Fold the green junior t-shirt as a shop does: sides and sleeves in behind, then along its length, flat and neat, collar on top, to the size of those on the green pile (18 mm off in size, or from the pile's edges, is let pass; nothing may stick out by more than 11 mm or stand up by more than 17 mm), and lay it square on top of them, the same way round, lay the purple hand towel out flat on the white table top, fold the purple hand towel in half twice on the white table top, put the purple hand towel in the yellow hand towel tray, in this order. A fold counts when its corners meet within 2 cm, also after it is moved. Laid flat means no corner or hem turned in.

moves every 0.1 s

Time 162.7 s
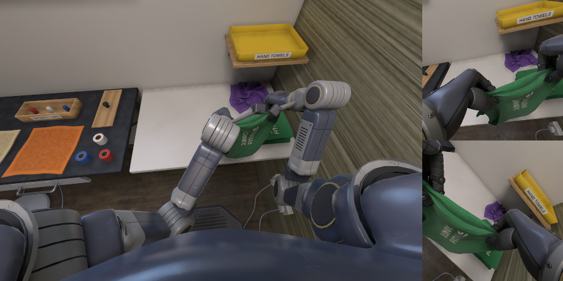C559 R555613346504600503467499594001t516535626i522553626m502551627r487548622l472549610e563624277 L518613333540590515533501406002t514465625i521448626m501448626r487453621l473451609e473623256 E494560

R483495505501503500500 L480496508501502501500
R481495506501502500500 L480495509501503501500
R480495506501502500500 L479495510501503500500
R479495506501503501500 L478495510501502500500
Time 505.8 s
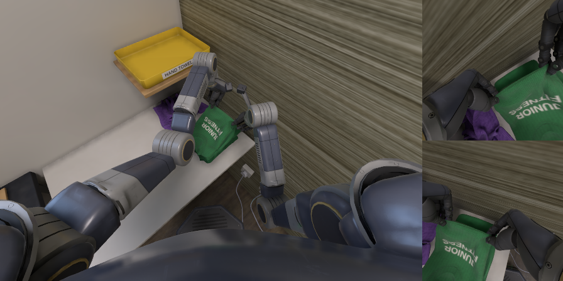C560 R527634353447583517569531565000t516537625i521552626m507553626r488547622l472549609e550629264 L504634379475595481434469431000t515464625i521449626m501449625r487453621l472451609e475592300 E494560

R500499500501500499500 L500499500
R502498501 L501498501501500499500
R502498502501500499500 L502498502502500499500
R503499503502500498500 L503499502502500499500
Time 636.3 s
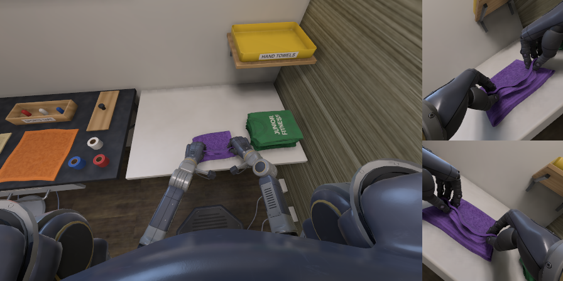C559 R524666339473590533472460587001t515537625i522553626m507553627r487547622l472549609e553623223 L490666333520590538490540409001t518459623i522441627m507444626r487451622l473450609e452625217 E494560

hold
hold
R500497499 L500497499
R500494499 L499494499
R500493499 L500492499
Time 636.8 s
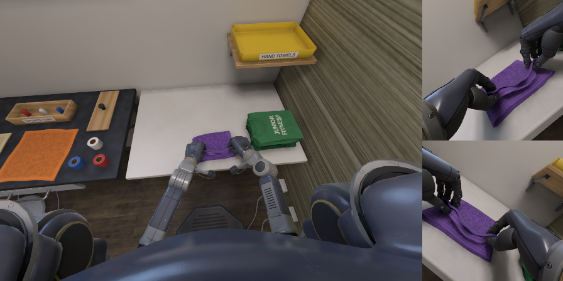C559 R524665339473591533472460587001t515537625i522553626m507553627r487547622l472549609e553623223 L490665333520590538490540409001t518459623i522441627m507444626r487451622l473450609e451625217 E494560

R500492499 L500492499
R500493500 L500494499
R499495499501500500500 L500495498
R500497497502500501500 L501497497502500500500
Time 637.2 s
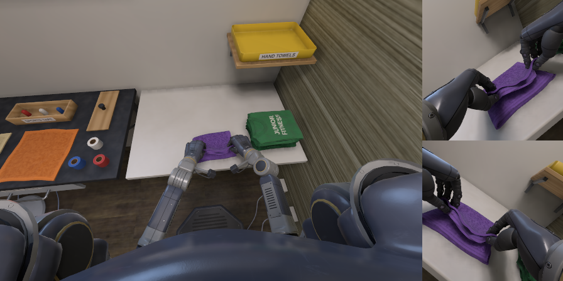C559 R524662339473590533472459587001t515537625i522553626m507553627r487547622l472549609e553623223 L490663333520590538490541409001t518459623i522441627m507444626r487451622l473450609e451625216 E494560

R501500495502500501500 L501500495503500500500
R501504495502500500500 L501504494
R500506496502500500500 L500507495502500499500
R500507497502500501500 L500507497502500499500
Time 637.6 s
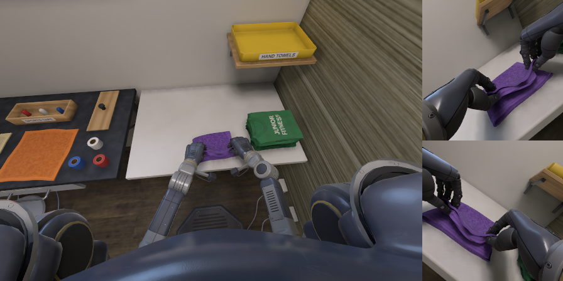C559 R524664337472589536473457586001t515537625i522553626m507553627r487547622l472549609e554622221 L491664332520589541490544411001t518459623i522441627m507444626r487451622l473450609e452624214 E494560

R501506498 L500506498502500500500
R501505498501500500500 L500505498
R500504498501500500500 L500504498
R500502499501500500500
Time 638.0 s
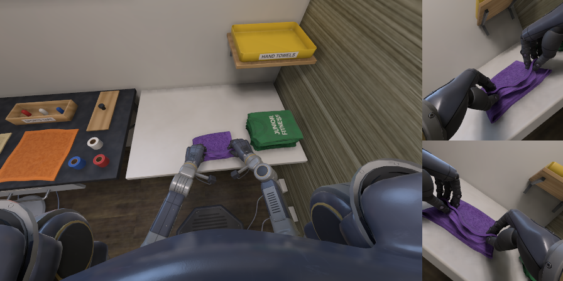C559 R524666337472588537473455585001t515537625i522553626m507553627r487547622l472549609e555622220 L491667331520588542490545411001t518459623i522441627m507444626r487451622l473450609e453623213 E494560

hold
hold
hold
R499498499t506543476i496474487m498485492r500502500l500502501 Lt503464479i498525488m498512493r500498500l499498500
Rt502522490i498491496m498498496r500509501l498509501 L500498499t500484492i499511494m498501496r500491500l499492501
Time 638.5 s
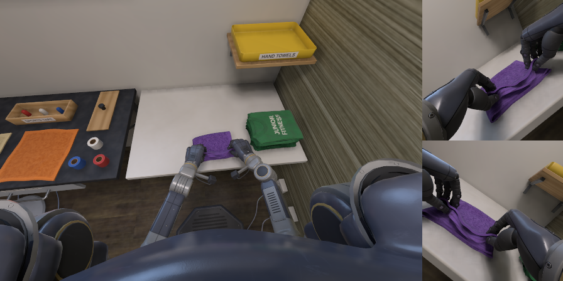C559 R524666337472588538473455585001t516537625i522553626m508553627r487547622l472549609e555622220 L491667331520588542490545411001t518459623i521441627m506444626r487451622l473449609e454623213 E494560

R500498498t500496498i499511499m497511498r499517501l499517501 Lt498509500i500494498m498489498r500484500l499483501
R500498498t499486500i499516500m496517499r500517500l500518500 L500498498t498519501i500489499m499486499r500481500l500484500
R500498498t500483500i500521499m497516499r501511499 L500498498t498521501i500488499m499487500r500487500
R500498498i500512499m499510500r501510499l501507499 L500498499t499515501i500492500m500493501r500492500l501493499
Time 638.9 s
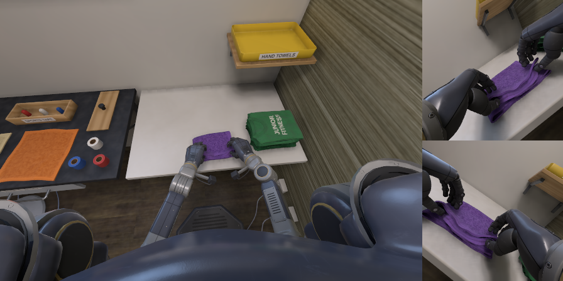C559 R524666336472588538473455585027t515527624i521568626m504569625r487565622l471568610e555621220 L491666331520588542490545411028t515474624i521431625m504430625r487432622l472432610e454623212 E494560

R500498498t500495500i500503499m500502500l501505499 L500498499t500505500i500498500m500498500l501494499
R500498499r500504500 L500497499t500500501
R500498499t500501500 L500498498m500501500
R500498498 L500498497
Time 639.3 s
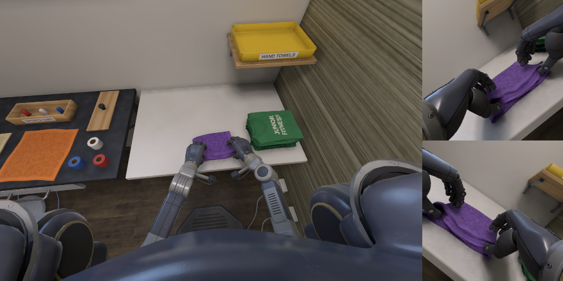C559 R524665336472588538473455585034t515522624i521571625m504571625r487571621l472573609e555621219 L491665330520588542490545411035t515478625i521429625m504428625r487428622l473427609e454623212 E494560

R501497495 L499497495t500499500
R502497492 L499497492
R502496490499500500500 L499496490
R502495490 L499495490499500500500
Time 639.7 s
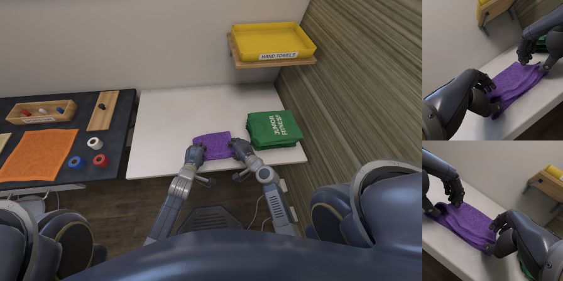C559 R525664333472588537473455585034t515522624i521571625m504571625r487571621l472573609e556620217 L491664328520588543490545411034t515478625i521429625m504429625r487428622l473426609e454621209 E494560

R501494493498499499500 L499494492497500500500
R501493496496499498500 L499493496496500500500
R501491498495500499500 L499492498495500501500
R500491498495500499500 L498491498495500501500
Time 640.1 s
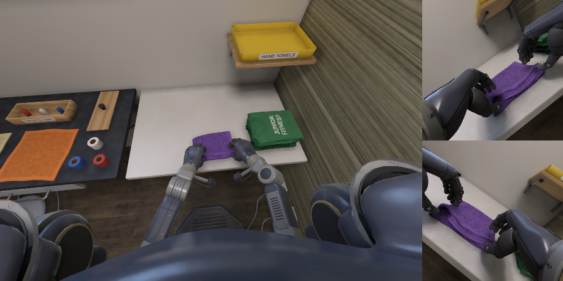C559 R526661331473591533472460587034t515522624i521571625m504571625r487571621l472573609e553619216 L490661325520591537490540409034t515478625i521429625m504429625r487428622l473426609e452621209 E494560

R500491498495500498500 L498490498494500501500
R501490499495500498500 L499490498494500501500
R500490499495500498500 L500490499495500500500
R500491499495500499500 L499490500496500500500
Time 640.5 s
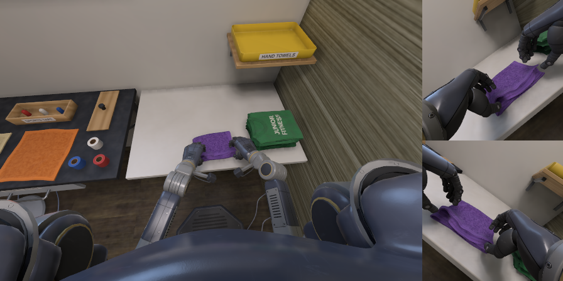C559 R526657330476594525471468590034t515522624i521571625m504571625r487571621l472573609e551620217 L490657324519594530490532406034t515478625i521429625m504429625r487428622l473426609e451623211 E494560

R500492499496500499500 L499491499496500500500
R500492500497500499500 L500493499497500500500
L500496499
hold
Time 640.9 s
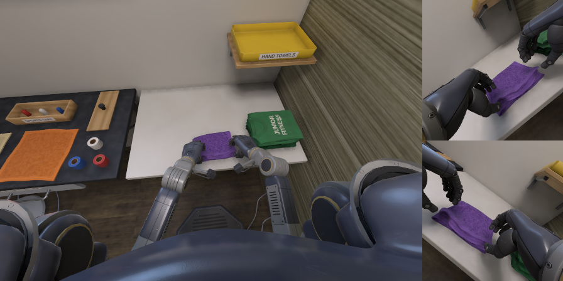C559 R526654330477595521471473592034t515522624i521571625m504571625r487571621l472573609e550622220 L490654324519595526490528405034t515478625i521429625m504429625r487428622l473426609e451624213 E494560

hold
hold
R501502500499500500500t500502500i500499500m500499500r500499500l500499500 L499503501499500501500t500497499r500501500l500501500
R501506502498500499500t501509498i500496499m500497499 L498506502497500501500t500492499i500503500m500502500
R502508503497500499500t500503500i500499500m500499500 L497507502497500500500t500497499i499500500m500501500
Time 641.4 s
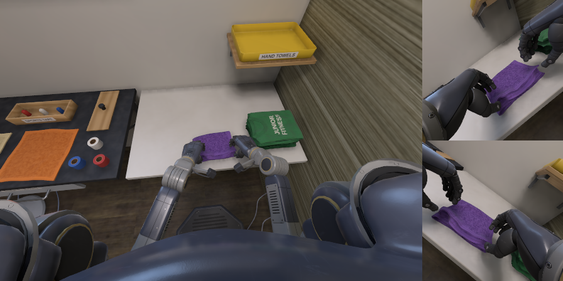C559 R526655331477595519470474592030t515525624i521570625m504570625r487571621l472572609e550622221 L489655325518596524489526404030t515475624i521429625m504429625r487429622l473427609e450624215 E494560

R502509503497500499500t501509498i500496499m500497499 L497508503497500500500t500493499i500503500m500502500
R502510504496500498500t500496501i500501501m500501500 L498510503496500500500t500504500i500500501m500500501
R501510505496500498500 L498511504495500501500t500504501m500500501
R500511505496500499500 L498511505496500501500i500499500m500499500
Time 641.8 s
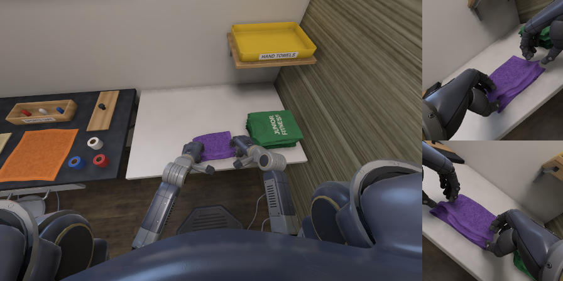C559 R527660332479597514470480593028t515526624i521569625m504569625r487570621l472572609e550624225 L488660326517597518489520403029t515474624i521431626m504430626r487429622l473427609e450626219 E494560

R500512506496500499500 L499511505496500500500
R499511507497500499500 L499512506497500500500
R499511507498500499500 L499511506498500500500
R499510507 L499510506498500500500
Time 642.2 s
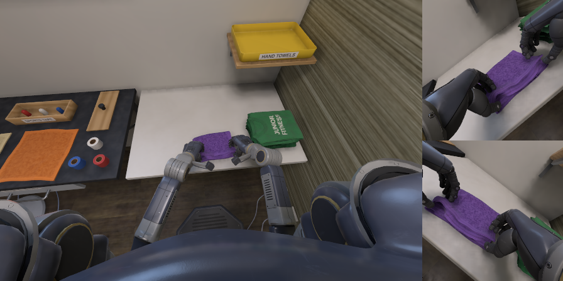C559 R527665335481598509470486594031t515524624i521570626m504570625r487570621l472572609e551626230 L488665329517598513489515402031t515476624i521430625m504430625r487429622l473427609e449627223 E494560

R499509507 L500509507
R498508506500500500500 L501508507
R497507505 L500506506
R498505505 L500505505
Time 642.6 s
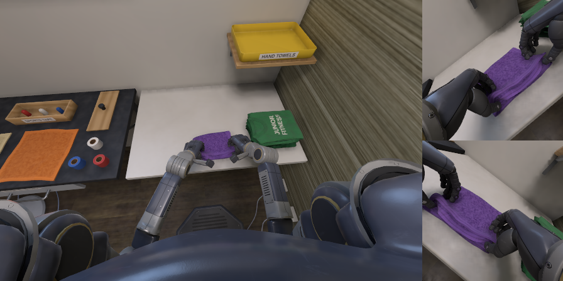C559 R526669338481598508470486594031t515524624i521570626m504570625r487570621l472572609e551627233 L488669332517598512489514402031t515476624i521430625m504430625r487429622l473427609e448628227 E494560

R498504505 L501505505
hold
Rm499501501
Rt499499500
hold
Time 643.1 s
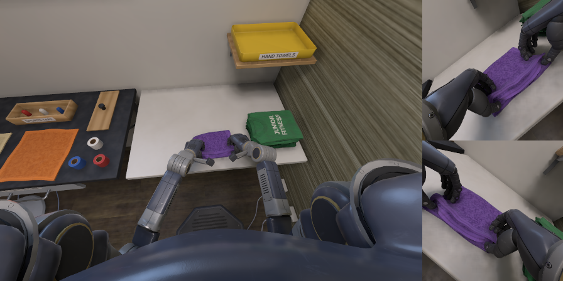C559 R526670340481598509470486594030t515524624i521569626m504569625r487570621l472572609e551627235 L488670334517598512489514402031t515476624i521430625m504430625r487430622l473427609e447628229 E494560

Rt499495500i500506499m500506501r500504500l500504500 Lt499505500i500495500m500495501r500496500l500496500
R501501498499500500500t500485500i500516499m500516501r500513500l500513500 L500502498499500500500t499515500i500485500m500485501r501485499l500488500
R501501497498500499500t500482500i500519499m500519500r500513500l501511500 L499502497498500500500t500518499i500482500m500481500r501482499l500490500
R501501496498500499500t500483500i500516500m500517500 L499501496t500517499i500484500m500483500r501484499
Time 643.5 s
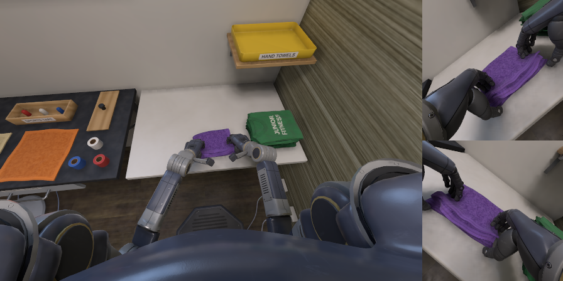C559 R526670339482598507469488594060t515509624i521585625m504585625r487582621l473583609e551627235 L488670333517598511489513401060t515490624i521415625m504416625r488415621l473417609e447628229 E494560

R501500496498500500500t500495500i500509499m500511499l500503500 L499501496498500500500t500507499i500491499m500489499r500491499l500496500
R501500496498500500500t500502500i500504500m500505500 L500500496498500501500t500499500l500497500
R501500496498500499500t500505500i500499500m500501500 L500500496498500501500t500495501i500499500m500498500r500499500
R501500496498500499500i500494501m500499500 L500500496498500500500i500502500m500500501r500504501
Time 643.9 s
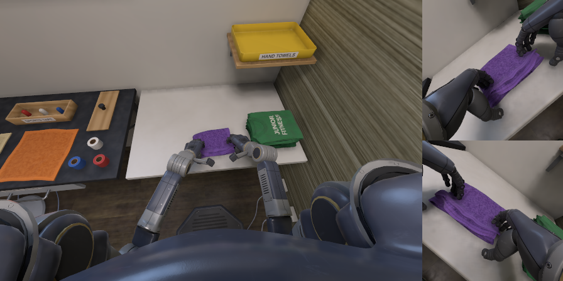C559 R527670338482598505469490595067t515509624i521591625m504592625r487584621l472586609e551627235 L488670331516598508489510401068t515491624i521409625m504409625r488409620l473414609e447628229 E494560

R501501496i500492501m500496500 L500500496498500500500i500504501m500503501r499506501
R501501496499500500500i500493501m500495501 L500500495i500505500m500505501r499507501
R501500496i500494500m500494501 L500501495i500505500m500506500r499506501
Rm500495501 Li500505500m500506500
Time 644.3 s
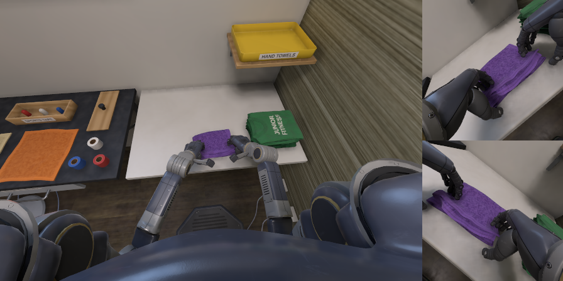C559 R527670337482598504470491595060t515510624i521583625m504587625r487584621l472586609e551627234 L488670330516598507489509401061t515490625i521414625m504413625r487416622l473414609e447628228 E494560

R500501498m500495500 L499501498i500504500m500505500r500503500
Li500504500m500505500
Rm500497500
Rm500497500 L500501499
Ri500500501 Lm500503500r500499500
Li500501501
Lr501498500
Ri500501500 Li500500501
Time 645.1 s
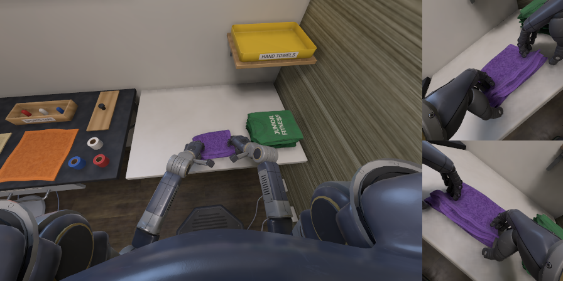C559 R527670337482598504470491595057t515510624i521581626m504584625r487584621l472586609e551627234 L488670330516598508489509401057t515490625i521418626m504417625r487418621l473414609e447628228 E494560

R500499498 L500499498r500498500
R500495498i500502499 L500496498r500498500
R500492498500500500500 L500492498500500500500i500500499
R500489498501500500500 L500488497i500499499
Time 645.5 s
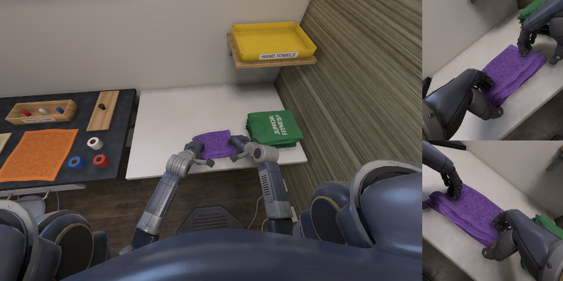C559 R527668336482598504469491595057t515510624i521583625m504582625r487584621l472586609e551627233 L488668330516598507489509401057t515490625i521418626m504418625r488416621l473414609e447628227 E494560

R501486497502500500500 L500487496502500500500
R501485496502500501500m500501500 L500486495503500499500m500498500
R501485495503500501500m500502500 L499486494503500499500
R501486494504500501500 L499486493504500500500
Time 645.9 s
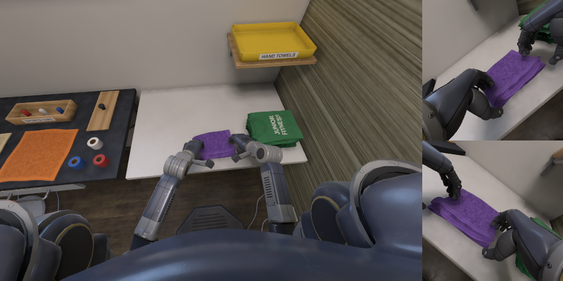C559 R527662335482598507470488594058t515510624i521583625m504583625r487584621l472586609e551626231 L487662328517598511489513401058t515490625i521417625m504417625r488416621l473414609e448627224 E494560

R502487493504500501500 L499487492504500500500
R502488492504500502500 L499488492504500499500e507495485
R502489493504500502500 L499490493504500499500
R502492493503500501500 L499492493503500500500
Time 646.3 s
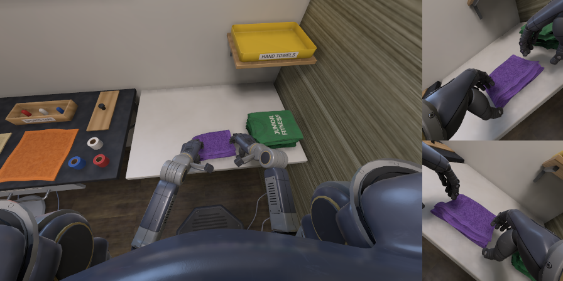C559 R528657332479597513470481593058t515510624i521583625m504583625r487584621l472586609e550624226 L487657325518597517489519402058t515490625i521417625m504417625r488416621l473414609e451625218 E494560

R501494495 L499494495502500500500
R500497498501500500500
L500499499
hold
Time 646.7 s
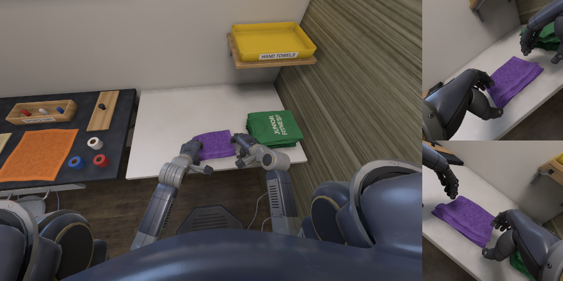C559 R528656331479597515470479593058t515510624i521583625m504583625r487584621l472586609e550624224 L487656324518597518490520403058t515490625i521417625m504417625r488416621l473414609e451625216 E494560

R500500499
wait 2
R500500499 L501500499
hold
R500500499 L500500499
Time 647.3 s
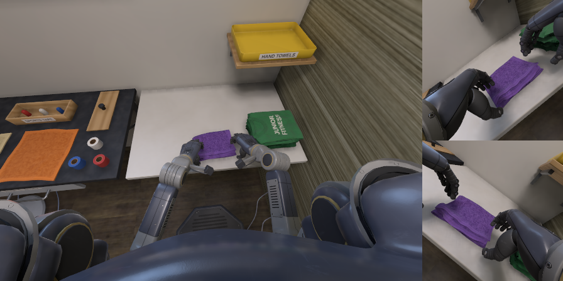C559 R529656331479597515470479593058t515510624i521583625m504583625r487584621l472586609e550624224 L487656324518597518489520403058t515490625i521417625m504417625r488416621l473414609e451625216 E494560

hold
R500500499
Rt500498500i500502500m500502500r500502500l500502500 L500500499t500502500i500498500m500498500r500498500l500499500
R500500499499500499500 L500501499500500501500
R499501499499500498500 L499501499499500502500l500499500
R499502499499500498500 L498502499498500502500l500499500
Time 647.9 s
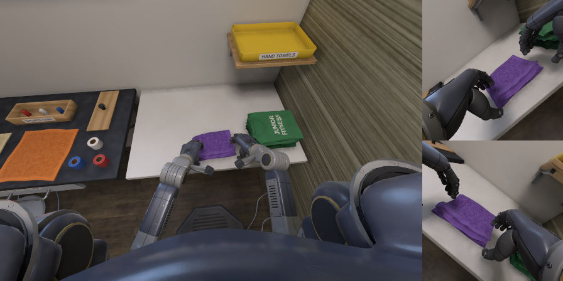C559 R528657331481597513470481593062t515508624i521585625m504585625r487586621l472588609e550624224 L487656324516597517489519402061t515491625i521415625m504415625r488414621l472413609e451625216 E494560

R499503499498501498500 L498503499497499502500
R499504499497501497500 L499504499497499502500
R499504499497500496500 L499504499497500502500
R499506499497500496500 L499506498496500503500
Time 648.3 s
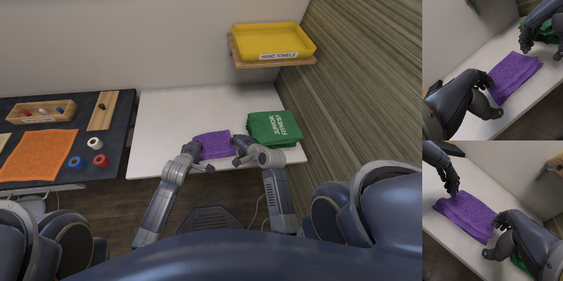C559 R528659331486599509470487594062t515508624i521585625m504585625r487586621l472588609e551624226 L486659323513598512489514402061t515491625i521415625m504415625r488414621l472412609e450626219 E494560

R499507499497500496500 L499507498496500503500
R499508498497500496500 L500508498496500503500
R499509498497501497500 L500509498496499503500
R499510498498501498500 L500510498
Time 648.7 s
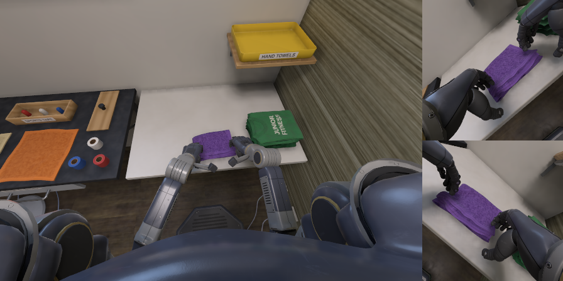C559 R528663330491599505470493595062t515508624i521585625m504585625r487586621l472588609e551625228 L486663323508599507490507401061t515491625i521415625m504415625r488414621l472412609e449627222 E494560

R500510497 L500511497499500501500
R500511495 L500511495
R500511495 L500510495
R500509496 L501509495
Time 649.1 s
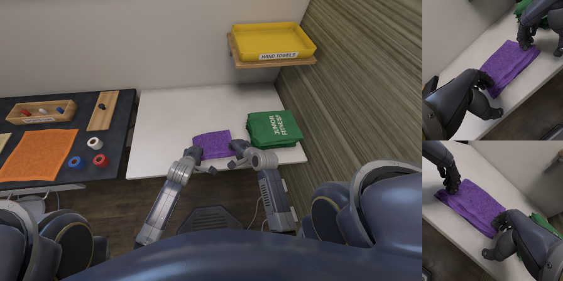C559 R528668329491600504470493595062t515508624i521585625m504585625r487586621l472588609e551624226 L486667321507600506489507401062t515491625i521415625m504415625r488414621l472412609e450626220 E494560

R501508496e496498496 L501508495
R501507496 L500507496
R500505497 L500505497
R500500497 L500501497
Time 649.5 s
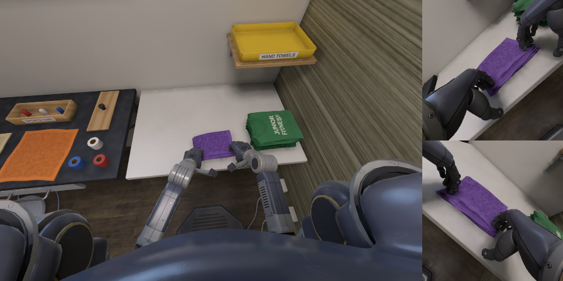C559 R528670328491599505470493595062t515508624i521586625m504586625r487586621l472588609e550624225 L486670320507600507489507401062t515491625i521415625m504414625r488414621l472412609e450626218 E494560

R500496497 L500497497
R500492498i500500501 L500493498
R500490499 L500490499500500500500
R500488500501500501500 L500488499501500499500
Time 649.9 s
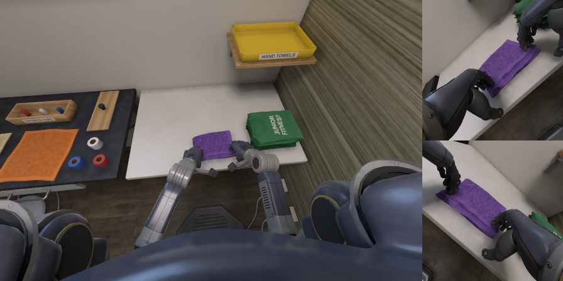C559 R528667327491599505470493595062t515508624i521586626m504586625r487586621l472588609e550624224 L486666320508599507489507401062t515491625i521414625m504415625r488414621l472412609e450625218 E494560

R500487500502499502500i500499500 L500487499503500498500
R501487501503499503500 L500487500504500498500
R501487501503500503500 L500487502504500498500
R501488502503500503500 L500489503504501498500
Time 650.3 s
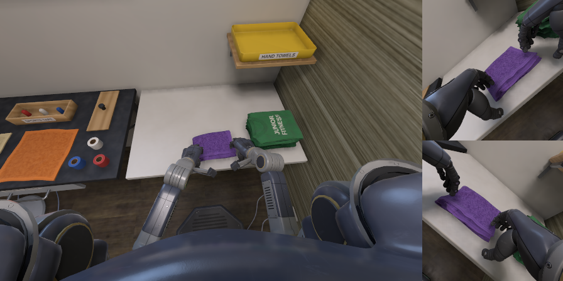C559 R529661328487599509470488594062t515508624i521585626m504586625r487586621l472588609e550623224 L486661321511599512489513401062t515491625i521415625m504415625r488414621l472412609e450625216 E494560

R501490502503500503500 L501490503504501497500
R500491502503500503500 L501491502
R500493502502500502500 L500493502502500499500
R501496501 L500496502
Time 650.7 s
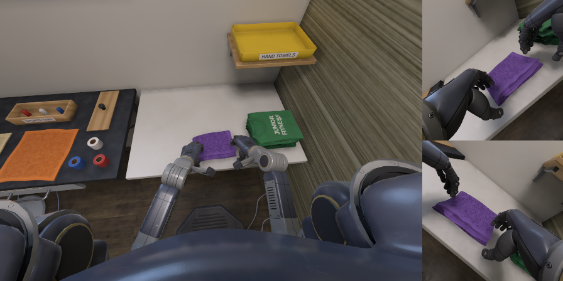C559 R529658330483598512470483594062t515508624i521585626m504586625r487586621l472588609e550623223 L487658322513598516489517402062t515491625i521415625m504415625r488414621l472412609e450625216 E494560

hold
L500499499
hold
R499500499t500505500i500497500m500496500r500496500l501496500
R499501501499500499500t500512500i500490500m500488500r500488500l501488500
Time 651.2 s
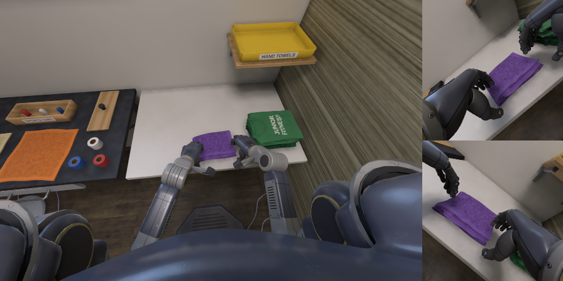C559 R529658330484598512470484594058t515510624i521583626m504583625r487584621l473585610e550623224 L487657322513598516489517402062t515491625i521415625m504415625r488414621l472412609e450625216 E494560

R499503503498501499500t500512500i500489500m500488500r500488500l500489500
R499504505497501498500t500501500i500500499m500499500r500495500l500496500
R498504506496501498500t501512498i500494499m500498499r500497500l500498500
R498505506495502498500t500501500i500496500m500498500
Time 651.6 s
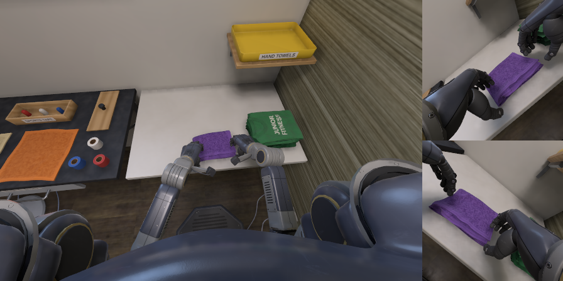C559 R528660332486599507471490595039t515522624i521575625m504576625r487574621l473577610e550625228 L487657322513598516489517402062t515491625i521415625m504415625r488414621l472412609e450625216 E494560

R498506505495502497500t500503500i500496500
R498506505495502497500t501508499i500495500m500497500
R498506505495502497500t502524493i500488497m500493498
R498506505494501497500t500498500i500501500m500499500
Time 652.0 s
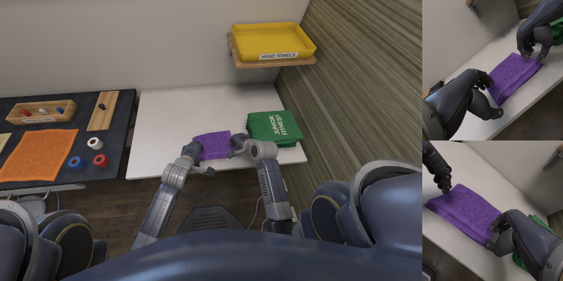C559 R528663335491600499474499597016t516536621i521565624m504570624r487573621l473576609e551627234 L487657322513598516489517402062t515491625i521415625m504415625r488414621l472412609e450625216 E494560

R498506504494501497500t499490502i500504501m500501501
R498506503494501497500
R498506502495501497500
R499507501496501498500i500501500
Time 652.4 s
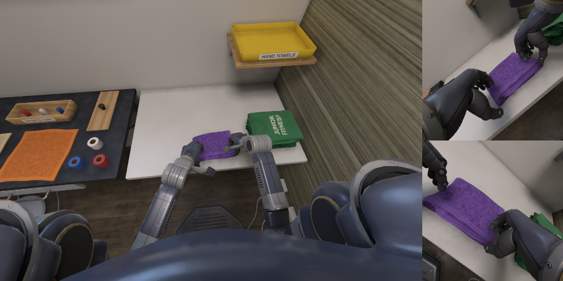C559 R527666336495599490476508597035t515522624i521572626m504572626r487573621l473576609e551629241 L487657322513598516489517402062t515491625i521415625m504415625r488414621l472412609e450625216 E494560

R500507501497501499500
R499508500
R499508499
R500505499
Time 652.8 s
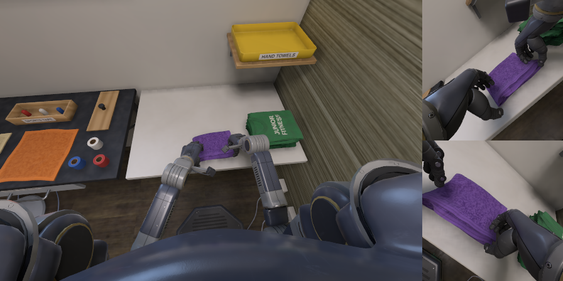C559 R527669336496599488476510597035t515521624i521572625m504572625r487573621l473576609e552629242 L487657322513598516489517402062t515491625i521415625m504415625r488414621l472412609e450625216 E494560

Rm500501500
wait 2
R500501500t500505500i500495500m500496500r500495500l500496500
R500501501
R499501502t500505500i500495500m500496500r500495500l500496500
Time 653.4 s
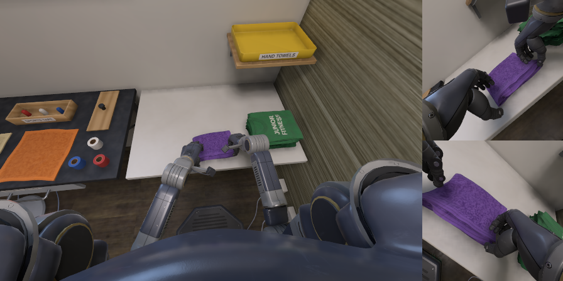C559 R527669337495599489476510597029t515524624i521569625m504569625r487569621l473573609e552629243 L487657322513598516489517402062t515491625i521415625m504415625r488414621l472412609e450625216 E494560

R499501502t500504500i500495500m500496500r500495500l500496500
R499501501t500504500i500495500m500496501r500495500l500495500
R499501501t500504500i500495500m500496501r500495500l500495500
R500500501t500504500i500495500m500496500r500495500l500495500
